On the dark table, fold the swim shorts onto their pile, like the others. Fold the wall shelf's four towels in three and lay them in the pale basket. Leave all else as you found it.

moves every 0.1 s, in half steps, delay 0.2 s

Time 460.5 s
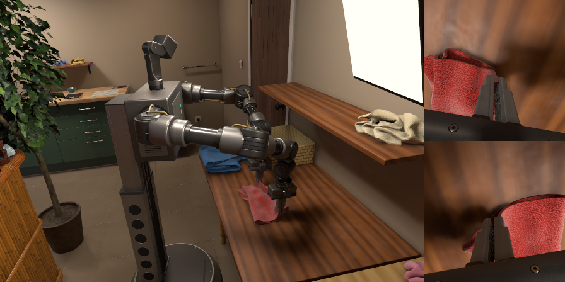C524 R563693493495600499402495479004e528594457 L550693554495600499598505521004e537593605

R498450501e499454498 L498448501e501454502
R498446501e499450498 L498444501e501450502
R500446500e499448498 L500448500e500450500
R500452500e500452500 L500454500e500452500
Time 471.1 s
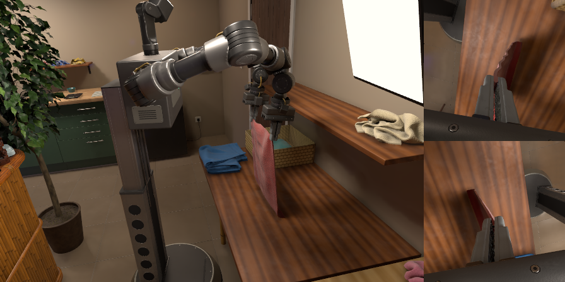C524 R551607491484599497403484483003e521515454 L540610555484599497597517517004e534521612

R454522492500500504500 L454522492499500507500
R471514495500500504500 L471514495e503508501
L487504497
R498500501
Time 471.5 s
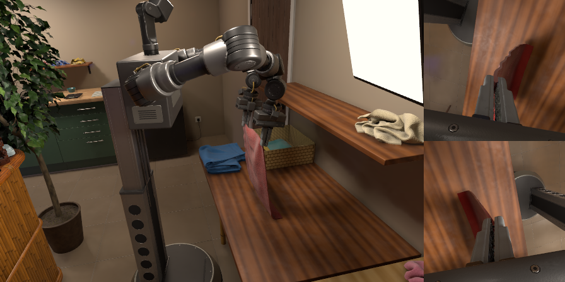C524 R542612489480598497403480483003e520518449 L531615553479598497596521517004e535525613

hold
hold
hold
hold
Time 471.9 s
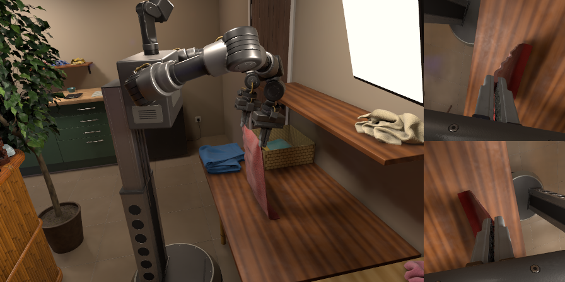C524 R542612489480598496404479483003e520518448 L531615553479598496596521517004e535525613

hold
hold
hold
hold
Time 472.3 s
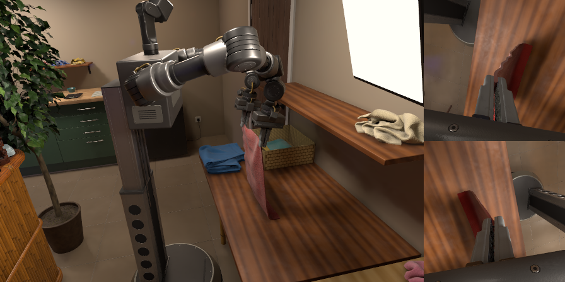C524 R542612489480598496404479483003e520518448 L531615553479598496596521517004e535525613

hold
hold
hold
hold
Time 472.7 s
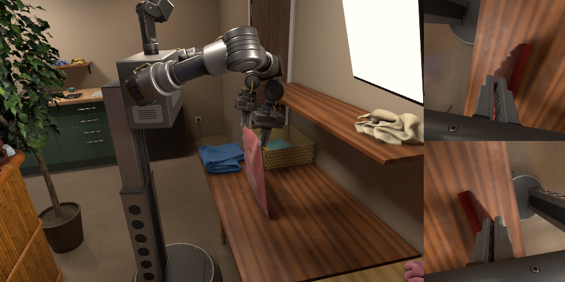C524 R542612489480598496404479483003e520518448 L531615553479598496596521517004e535525613

R490512503501500502500 L486512503499498503500
R478526504499498503500 L473524504
R471534505498498505500 L466532503498498505500
R473534504498498505500e507516505 L468532503498498505500
R477534503500498504500 L470532502498498505500
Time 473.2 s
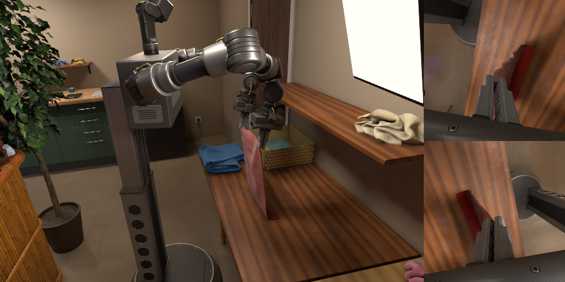C524 R540615489479598496404478483003e520520448 L528617553478598496596522518004e535527613

R476536501500496504500 L471534501500498504500
R477536498500498504500 L475534499500498504500
R480538496 L478536495
R482540495 L480536496499500503500
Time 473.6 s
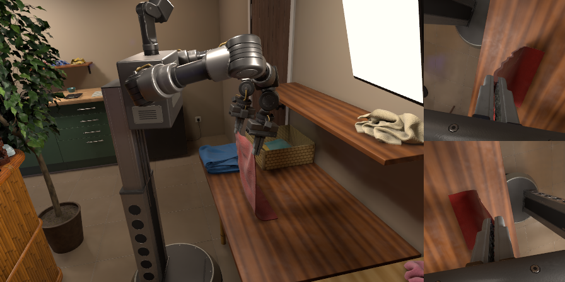C524 R535622490476597495405475481003e522524448 L522624553475597495595525519004e537533614

R483540497501500502500 L482538495
R483540497499500503500 L483538497499500503500
R485538496 L486536498
R490526498 L491524500
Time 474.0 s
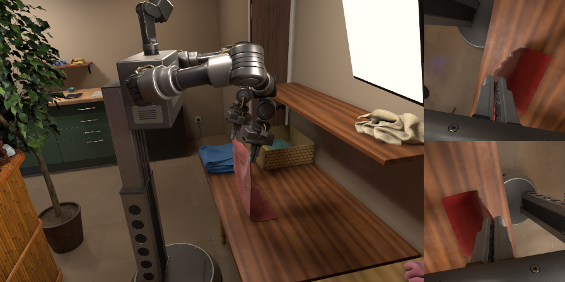C524 R531630489474596495405474481003e523530447 L518631553473596495594527519004e537540613

hold
hold
hold
hold
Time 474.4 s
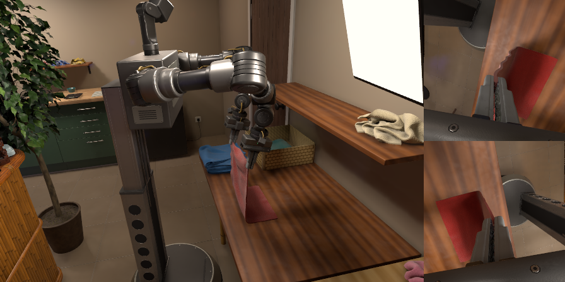C524 R529635489473596494406473481003e524534447 L516636552473596494594528519004e538544612

hold
R501498502
hold
R500498500
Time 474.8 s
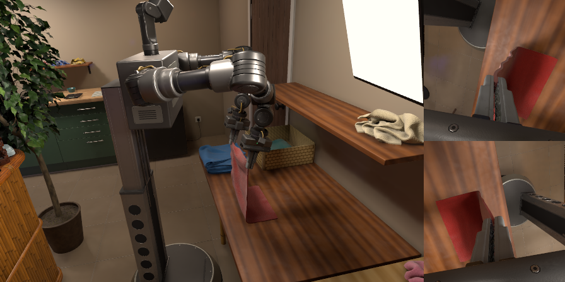C524 R529635489473596494406473481003e524534447 L516636552473596494594528519004e538544612

hold
hold
hold
L500498500
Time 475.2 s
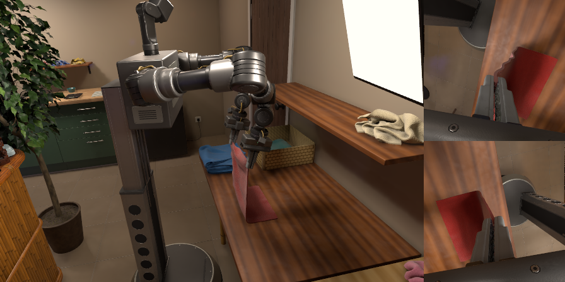C524 R529635489473596494406473481003e524534447 L516636552473596494594528519004e538544612

R500498500e498496501 Le499494498
Re498498501 Le498496501
Re496504500 Le499502503
Re494506496 Le498506505
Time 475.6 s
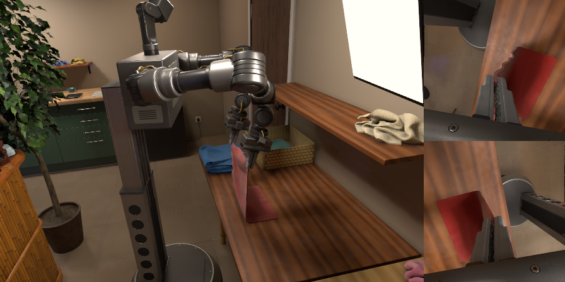C524 R529635489473596495406473481003e524534447 L516636552473596494594528519004e538544612

Re494508496 Le498508505
Re494510496 Le498508505
R500498500e492510497 L499498498e497508504
Re489512496 Le496512504
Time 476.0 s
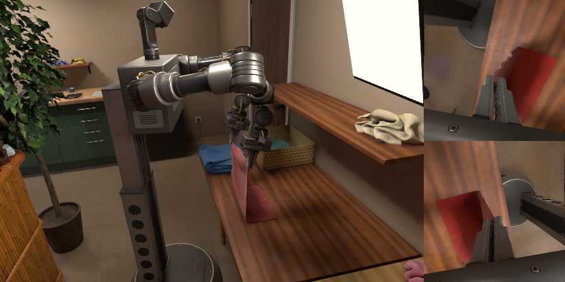C524 R529635489473596495406473481003e523535447 L516636552473596494594528519004e537545613

Re489514496 Le495512507
Re489514496 Le495512507
Re489514496 Le495512507
Re488514499 Le495512507
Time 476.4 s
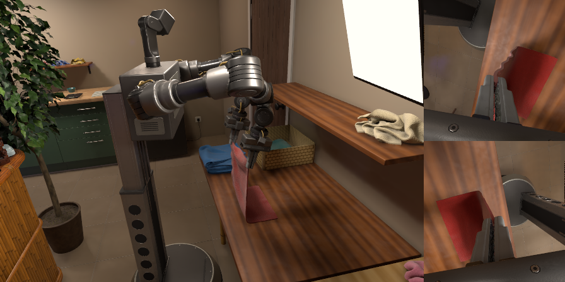C524 R529635489473596495406473481003e521537446 L516636552473596494594528519004e537547614

Re488514499 Le492512506
Re488514499 Le492514506
Re488514499 Le492514506
Re488514499 Le492514506
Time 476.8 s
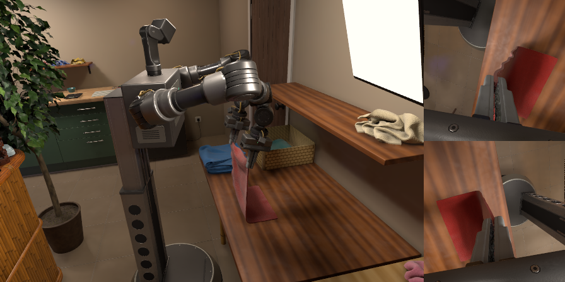C524 R529634489473596495406473481003e518540445 L516636552473596494594528519004e535549615

Re487516500 Le492512506
R500502500e489514501 Le491512504
Re492512502 Le493510504
L500502500
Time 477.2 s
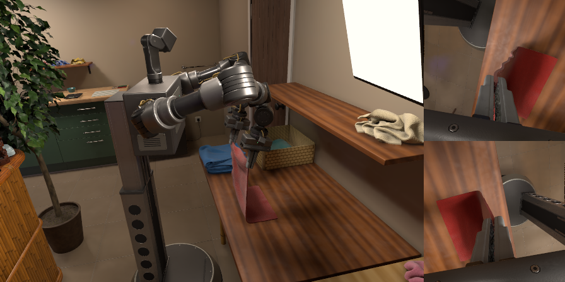C524 R529634489474596495406473481003e516543445 L516636552473596494594528519004e534552616

Re496506502 Le496506502
hold
hold
hold
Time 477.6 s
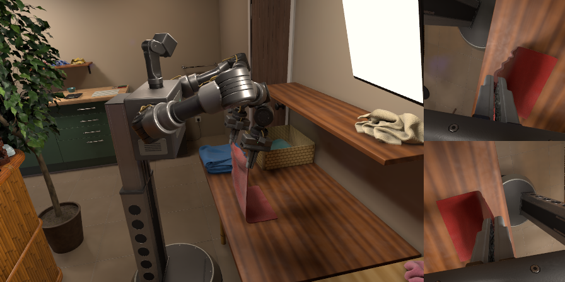C524 R529634489473596495406473481003e514544445 L516636552473596494594528519004e533553617

hold
R513518505501500497500e506504508 L514518506501500497500
R527536509501502493500e513514513 L532534511502502495500
R537546511501502493500e519524515 L543544514501502493500
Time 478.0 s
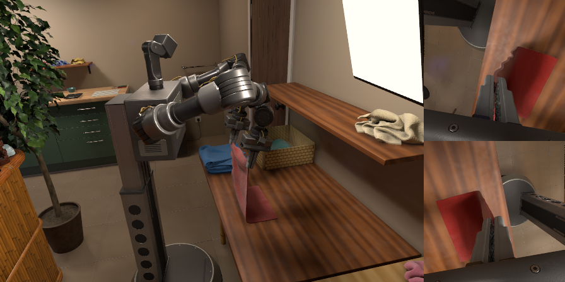C524 R529635489473596494406473481003e514545445 L516636552473596494594528519004e532553617

R539548512503502492500e520528513 L545546514500502491500
R539546512502502490500 L542546513502502490500
R537544511502502490500 L541542511502502490500
R538544508502502490500 L540542509502502490500
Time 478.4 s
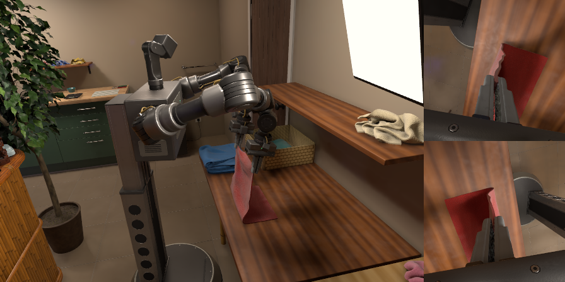C524 R535643491477597496404477482003e517549448 L524644555477597495595523518004e534557617

R539544507503500492500 L542542508502502490500
R542546508503500492500 L544544507503500492500
R542544508500500491500 L545542509501500493500
R542544508500500491500 L542542508501500493500
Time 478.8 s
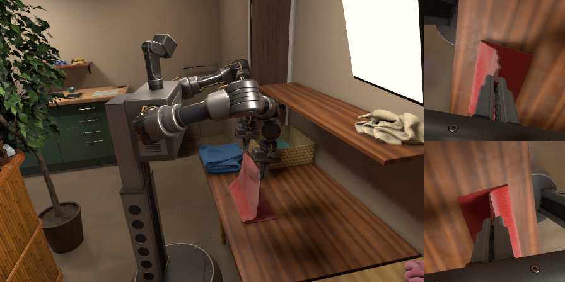C524 R543652493483599497403483482003e521555451 L532653556483598497597517517004e535562616

R542542508501500493500 L542542508500500491500
R544542507503500492500 L542542508500500491500
R544542507503500492500 L542542508502500490500
R544544507500500491500 L544542507502500490500
